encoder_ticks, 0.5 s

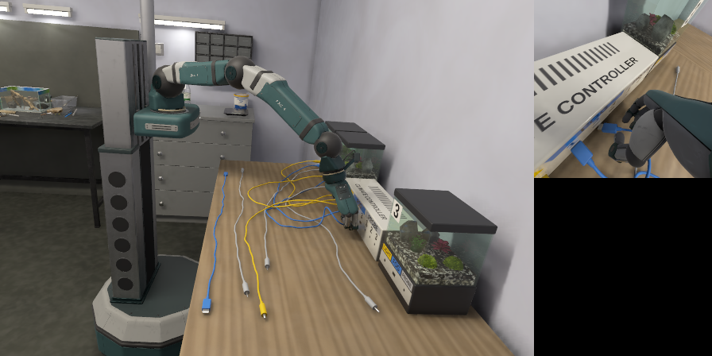R joints 37 73 50 35 46, 666 -410 27, 19 40 -90, 25 -90 -35, 11, tips 17 28 107, 18 66 108, 6 43 74. Torso joints 659. Base. Camera 384 -1316 491, 4 93 -35, 100 -2 8
2467,2875,2613,2451,2568,11,17,28,107,18,66,108,6,43,74,659,0,0,2048

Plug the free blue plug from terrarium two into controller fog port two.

2466,2900,2597,2440,2570,12,17,28,107,18,66,108,6,43,74,659,0,0,2048
